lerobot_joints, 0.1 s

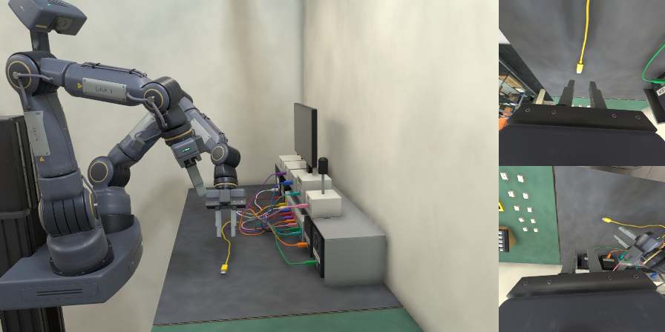R joints -104 17 -122 103 5 64 -34, 397 -308 273, 30 6 -95, -21 98 0, 20. L joints -19 50 19 88 -7 41 -58, 452 -141 96, -4 -50 -87, 100 -8 0, 28. Torso joints 455. Base. Camera 448 -1214 521, 7 97 -22, 100 -8 -4
{"right_j1.pos": -103.6, "right_j2.pos": 16.6, "right_j3.pos": -122.4, "right_j4.pos": 102.7, "right_j5.pos": 4.9, "right_j6.pos": 64.4, "right_j7.pos": -33.7, "right_grip.pos": 18, "left_j1.pos": -19.4, "left_j2.pos": 49.9, "left_j3.pos": 18.5, "left_j4.pos": 87.7, "left_j5.pos": -6.8, "left_j6.pos": 41.1, "left_j7.pos": -58.1, "left_grip.pos": 25, "t1.pos": 455.3, "forward.pos": 0.0, "left.pos": 0.0, "turn_left.pos": 0.0}

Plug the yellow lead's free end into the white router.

{"right_j1.pos": -103.6, "right_j2.pos": 16.6, "right_j3.pos": -122.5, "right_j4.pos": 102.7, "right_j5.pos": 4.9, "right_j6.pos": 64.4, "right_j7.pos": -33.7, "right_grip.pos": 18, "left_j1.pos": -20.7, "left_j2.pos": 54.9, "left_j3.pos": 18.5, "left_j4.pos": 86.3, "left_j5.pos": -7.9, "left_j6.pos": 38.7, "left_j7.pos": -59.2, "left_grip.pos": 25, "t1.pos": 455.3, "forward.pos": 0.1, "left.pos": 0.0, "turn_left.pos": 0.0}
